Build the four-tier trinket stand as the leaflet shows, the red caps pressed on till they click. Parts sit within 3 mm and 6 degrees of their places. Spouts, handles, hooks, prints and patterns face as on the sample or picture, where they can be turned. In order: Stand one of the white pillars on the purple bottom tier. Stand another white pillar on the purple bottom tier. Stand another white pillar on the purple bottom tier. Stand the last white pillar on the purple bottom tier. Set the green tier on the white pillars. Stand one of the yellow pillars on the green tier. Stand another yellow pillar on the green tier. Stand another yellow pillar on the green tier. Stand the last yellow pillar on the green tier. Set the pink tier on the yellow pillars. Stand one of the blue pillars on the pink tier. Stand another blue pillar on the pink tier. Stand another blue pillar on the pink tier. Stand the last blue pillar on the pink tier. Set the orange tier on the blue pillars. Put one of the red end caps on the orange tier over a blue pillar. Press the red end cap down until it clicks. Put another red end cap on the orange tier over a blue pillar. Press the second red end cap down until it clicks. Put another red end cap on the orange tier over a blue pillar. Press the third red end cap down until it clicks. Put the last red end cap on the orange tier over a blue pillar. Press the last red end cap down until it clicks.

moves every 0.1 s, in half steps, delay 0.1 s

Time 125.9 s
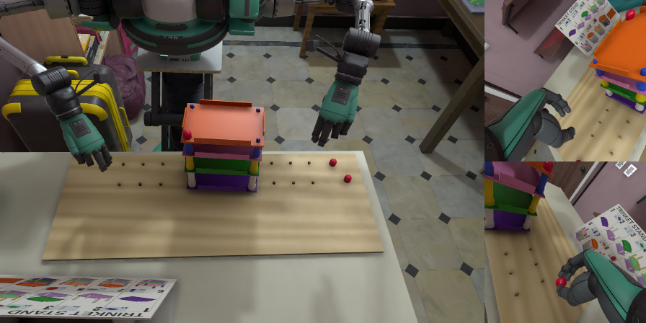C552 R424688391499600500562501422013t515532624i524560626m506561625r490541558l479541552e342632460 L562665398499600502538499593028t515475624i524432625m507432626r490460566l479460559e589628500

R588452455498488500500 L594548507500480500500
R590454462498488500500 L586560506500478498500
R593452468498490500500 L574570506500478498500
R594450475498490500500t501511497m499496498r499501499 L554584504500480500500
R597452483500490498500 L536596503498480500500
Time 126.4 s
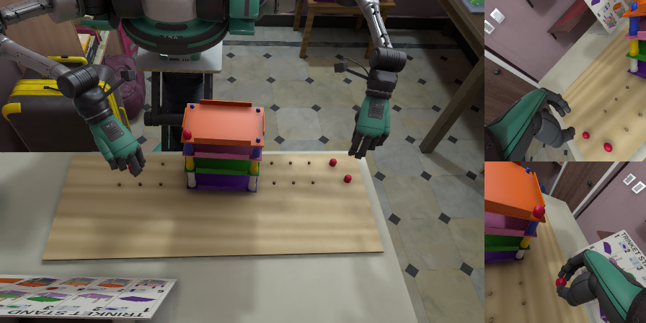C552 R448676379499600500570501429013t515532624i524560626m506561625r490542556l478542551e359627440 L586680399499600502519498598028t515475624i524432625m507432626r490460566l479460559e589625505

R597452492500490498500 L516600501498480498500
R598452498498490500500e578474464 L504596499500480498500
R597452504498490500500e576472471 L498578500500486500500
R598452510500488500500e582470477 L498556502500490500500
R597452516500488500500e581474482 L498528500
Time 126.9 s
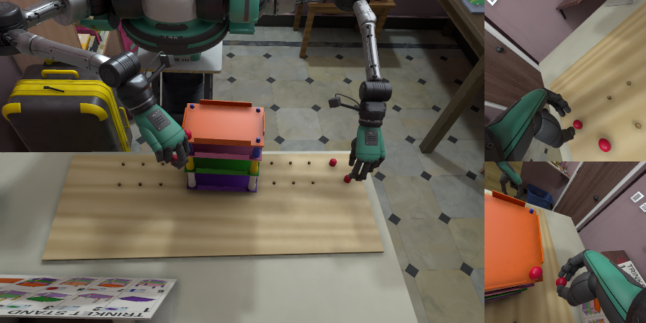C552 R475663377499600500577501436013t515532624i524560626m506561625r490543556l478542551e380621429 L591704399499600502502499600028t515475624i524432625m507432626r490460566l479460559e589627502

R596454522498490500500
R595456526498490498500
R596456530500490498500 L500498502
R595464534500490500500
R593472536498490500500
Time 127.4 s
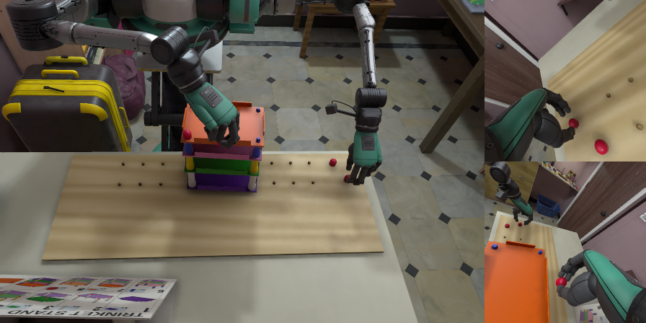C552 R501650383499600500583501444013t515532624i524560626m506561625r490543556l478542551e403615426 L590708399499600501499499600028t515475624i524432625m507432626r490460566l479460559e589628501

R578498531498490500500
R559524523500492498500t501512496i499493497m500496498
R532538512500494498500
R511538504
R502522500t501512497
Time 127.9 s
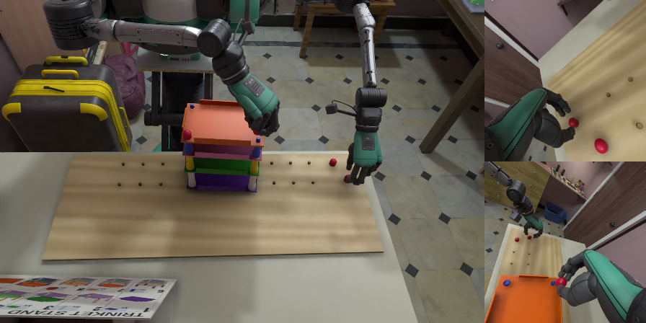C552 R519652390499600500587501451013t515532624i524559625m506561625r490543556l478542551e419615427 L591708400499600501500499600028t515475624i524432625m507432626r490460566l479460559e589628501

R500508500
L500498500
hold
hold
R500502502499500504500
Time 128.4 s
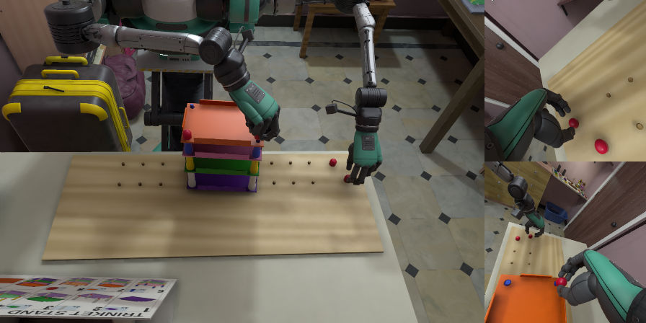C552 R520655390499600500587501451013t514532624i524559625m506561624r490543556l478542551e419617426 L591708400499600501500499600028t515475624i524432625m507432626r490460566l479460559e589628501

R502504502499500506500
R504506503
R502508502500500502500
R500510500
R500510500
